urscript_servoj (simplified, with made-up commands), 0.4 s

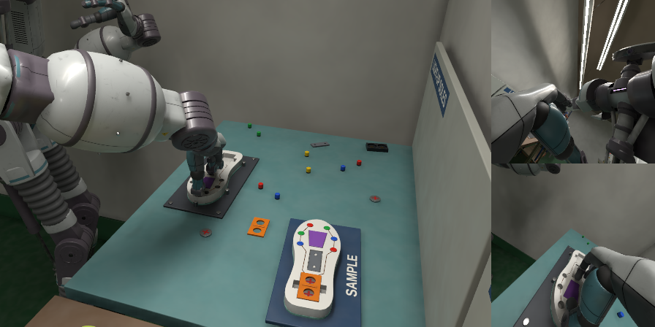R joints 19 76 -44 108 106 -36 -60, 454 -365 30, 2 10 -100, 45 89 9, 26, tips 25 26 133, 25 90 135, 8 55 80. L joints -9 13 -6 133 127 -93 0, 163 39 345, -87 -49 1, -40 72 -57, 119, tips 21 13 152, 30 -130 154, 6 -130 154. Torso joints 569. Base. Camera 395 -1182 525, 16 86 -48, 99 -17 1
right: servoj([0.3389, 1.3328, -0.7751, 1.8891, 1.8556, -0.6341, -1.0405])
right: rq_move(199)
right: set_thumb([0.025, 0.026, 0.133])
right: set_index([0.025, 0.090, 0.135])
right: set_middle([0.008, 0.055, 0.080])
left: servoj([-0.1508, 0.2326, -0.1058, 2.3235, 2.2106, -1.6243, 0.0046])
left: rq_move(0)
left: set_thumb([0.021, 0.013, 0.152])
left: set_index([0.030, -0.130, 0.154])
left: set_middle([0.006, -0.130, 0.154])
set_torso([0.569])
set_base([0.000, 0.000, 0.0000])

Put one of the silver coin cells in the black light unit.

right: servoj([0.3421, 1.3368, -0.7726, 1.8933, 1.8563, -0.6375, -1.0352])
right: rq_move(194)
right: set_thumb([0.025, 0.024, 0.133])
right: set_index([0.025, 0.091, 0.135])
right: set_middle([0.008, 0.055, 0.084])
